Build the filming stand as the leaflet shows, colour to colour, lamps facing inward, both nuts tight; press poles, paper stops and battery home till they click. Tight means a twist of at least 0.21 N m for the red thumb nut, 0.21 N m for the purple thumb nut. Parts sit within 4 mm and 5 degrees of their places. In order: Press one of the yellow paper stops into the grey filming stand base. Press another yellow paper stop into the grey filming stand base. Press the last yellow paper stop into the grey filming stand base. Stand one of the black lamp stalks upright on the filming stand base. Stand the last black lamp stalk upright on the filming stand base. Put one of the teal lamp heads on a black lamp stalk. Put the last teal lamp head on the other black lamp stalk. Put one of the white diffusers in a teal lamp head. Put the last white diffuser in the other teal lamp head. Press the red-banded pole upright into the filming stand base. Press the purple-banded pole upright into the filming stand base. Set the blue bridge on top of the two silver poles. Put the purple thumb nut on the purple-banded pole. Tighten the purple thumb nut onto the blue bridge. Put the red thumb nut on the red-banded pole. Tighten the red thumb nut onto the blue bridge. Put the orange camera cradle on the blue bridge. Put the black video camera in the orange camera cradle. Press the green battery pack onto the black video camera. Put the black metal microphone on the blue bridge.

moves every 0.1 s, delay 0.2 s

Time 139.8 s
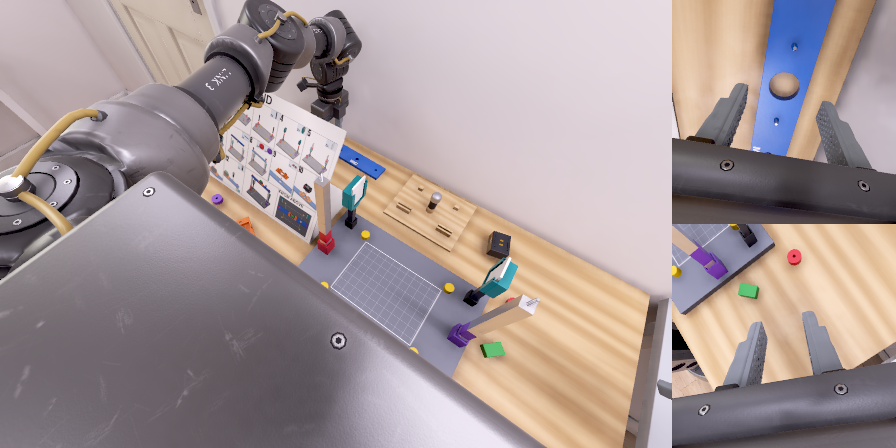C559 R618612254471582549588502548034e641547158 L497652422500600500564500577064e473560368

R505499498497501498500
hold
L500500500
hold
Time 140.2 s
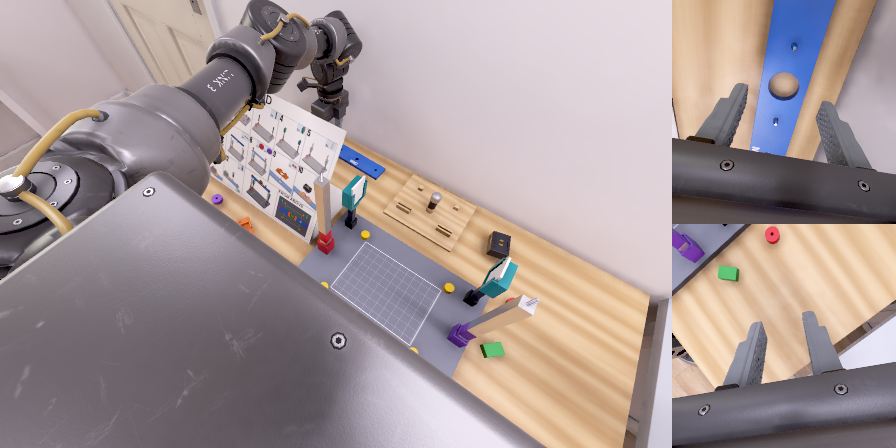C559 R624610252479588543590500544034e642546161 L497652422500600500564500577064e473560368

R500501500
L500503500
L500510500
L501517499
L501522500
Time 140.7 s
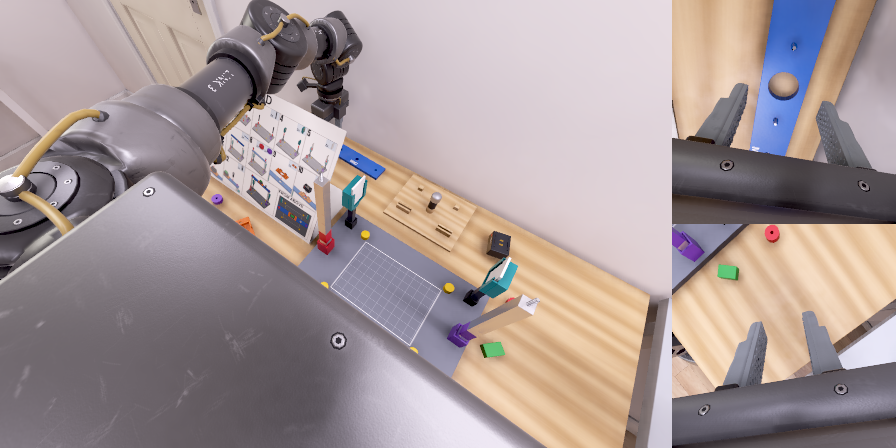C559 R624610252479588543590500544034e642546161 L497653422500600500564500577064e474562368

L501521500
L500516500
L500509500500500500460
L499503501500500500460
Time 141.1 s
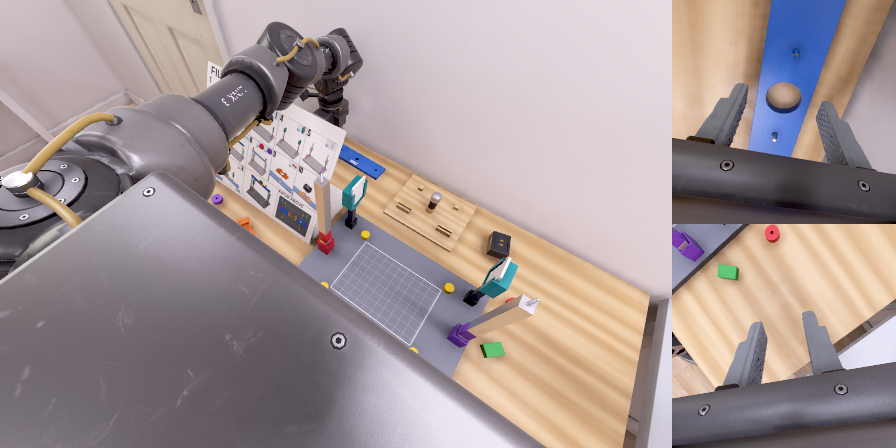C559 R624610252479588543590500544034e642546161 L497660422500600500564500577064e478568365

L500500500500500500460
L500500500501500500460
L500500500501500500490
L500500500500500500490
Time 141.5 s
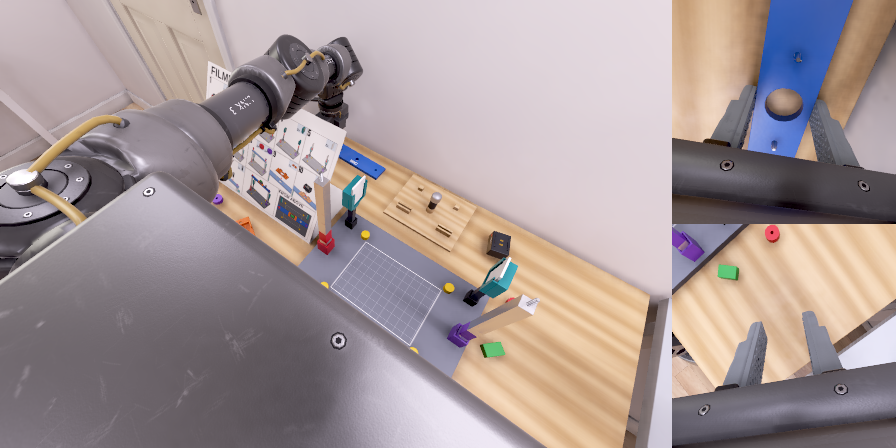C559 R624610252479588543590500544034e642546161 L497662422500600500564500577050e480571364

L500500500500500500490
hold
hold
hold
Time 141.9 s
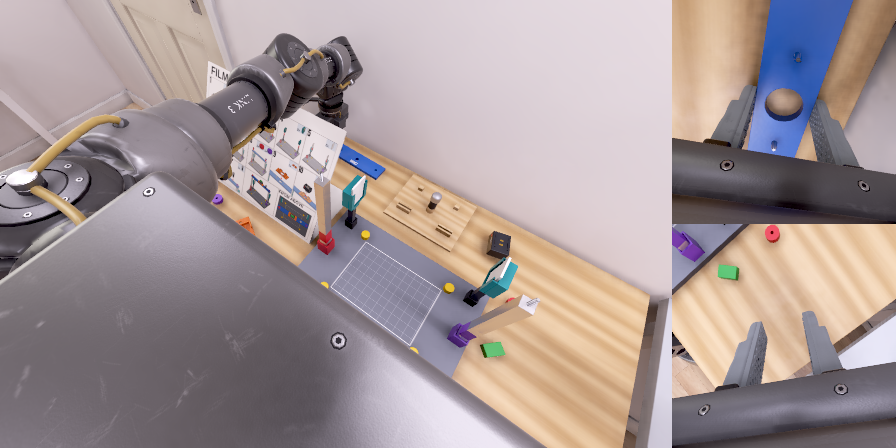C559 R624610252479588543590500544034e642546161 L497662422500600500564500577049e479570365

L500493500
L500484500
L500471500
L500461498
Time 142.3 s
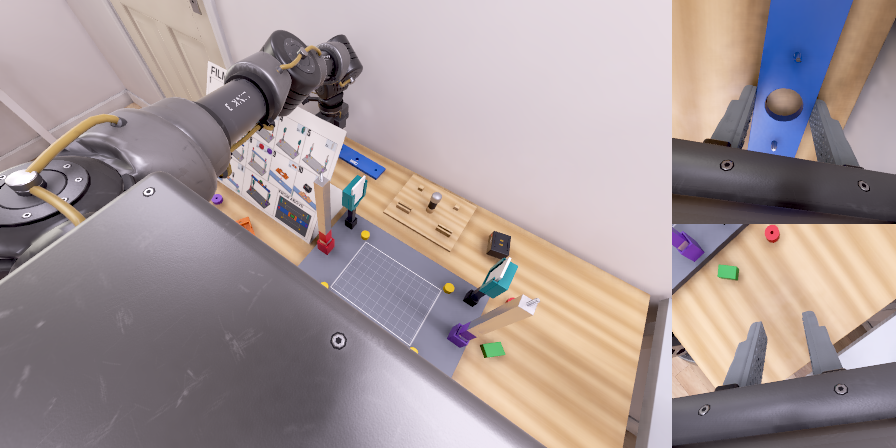C559 R624610252479588543590500544034e642546161 L497661422500600500564500577049e478570365

L501451495
L502445491
L504442486499499500500
L505442481e475455503
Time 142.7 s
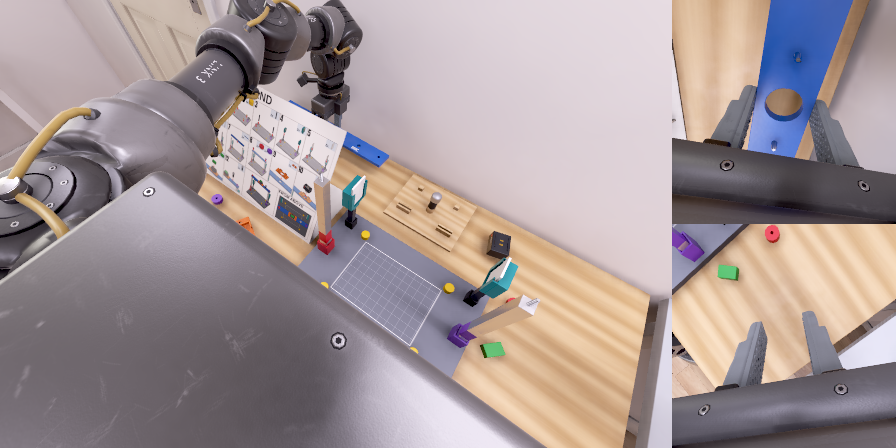C559 R624610252479588543590500544034e642546161 L497645421500600501564500577049e470557369

L507444475e476452499
Re500496500 L507447470e478453496
L509451465e482457494
L510455461500499500500e485458492
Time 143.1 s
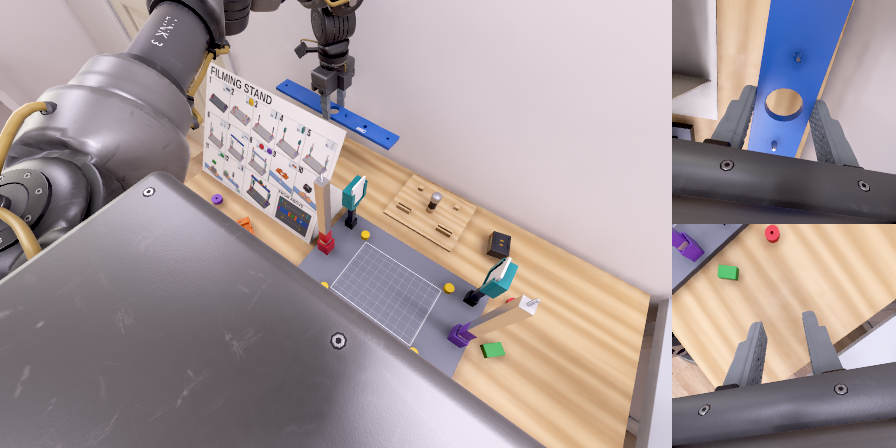C559 R624610252479588543590500544034e642545161 L500620411500600501563500578049e457534370

L511460457e488460490
L512462453e491463489
L513467450e495466488
L514472448e498472489
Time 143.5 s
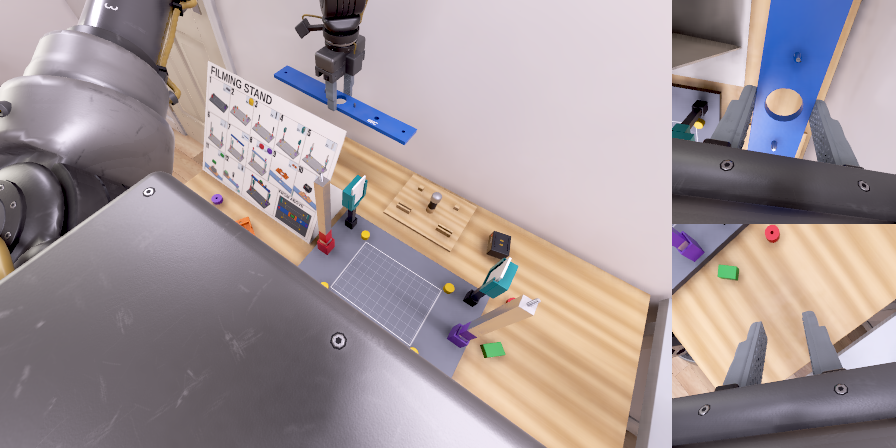C559 R624610252479588543590500544034e642545161 L504603395500600502562499578049e452518366

L515476445498500500500e501476490
L515478445e505474488
L515481443499499500500e509475488
L515484442e512479489
